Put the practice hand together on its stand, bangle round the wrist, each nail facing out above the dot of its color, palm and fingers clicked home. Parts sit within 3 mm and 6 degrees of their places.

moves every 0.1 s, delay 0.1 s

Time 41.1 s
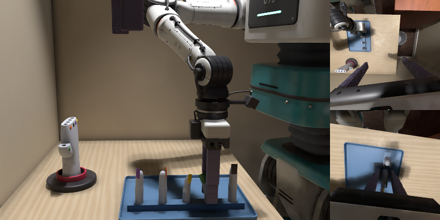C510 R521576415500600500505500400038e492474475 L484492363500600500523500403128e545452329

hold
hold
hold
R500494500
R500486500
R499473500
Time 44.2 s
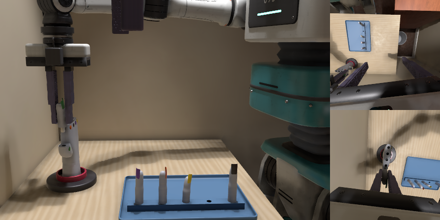C510 R438541434500600500600500504019e488468491 L484492363500600500523500403128e545452328

R500515499
R500516499
R501512500
R500507501
R500505500
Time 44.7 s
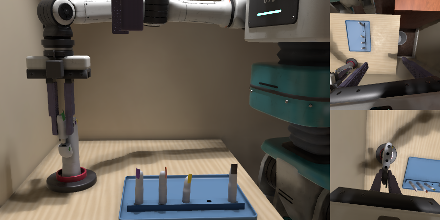C510 R439547434500600500600500504019e487472490 L484492363500600500523500403128e545452328

R500505500
R500505500
R500504500
R500502500
hold
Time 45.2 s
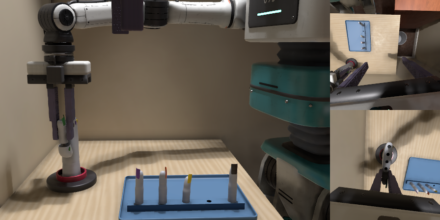C510 R438550434500600500600500504019e487474490 L484492363500600500523500403128e545452328

hold
R500503500
R500506500
R500507500
R500508500
R500511500
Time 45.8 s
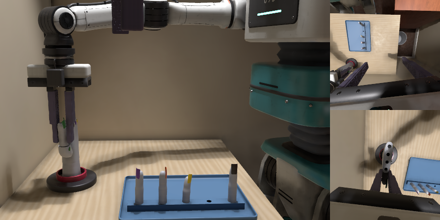C510 R438552434500600500600500504019e487475490 L484492363500600500523500403128e545452328

R500513500
R500513500
hold
R500508500
R500504500
R500500500
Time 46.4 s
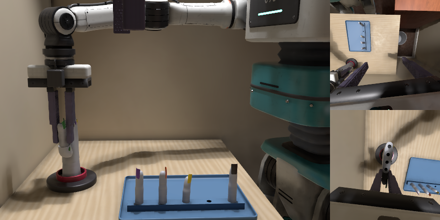C510 R438552434499600500600501504019e488475490 L485492363500600500523500403128e545452328

R500497499
R500496499
hold
hold
R500496499500500500516
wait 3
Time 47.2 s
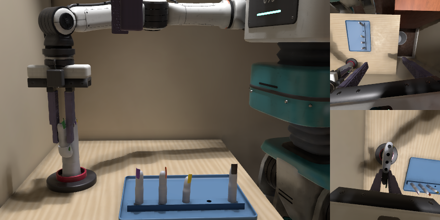C510 R438552434500600500600500504019e487475491 L484492363500600500523500403128e545452329

R501497500
hold
R500498501
R500491501
R501480500e500487501
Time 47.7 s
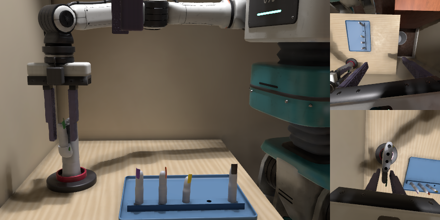C510 R438550434500600500600500504035e487474490 L484492363500600500523500403128e545452328

R501468499e501480500
R509462497e501478504
R523463492e501478510
R536474488500500500503e500482511
R544490485e500488509
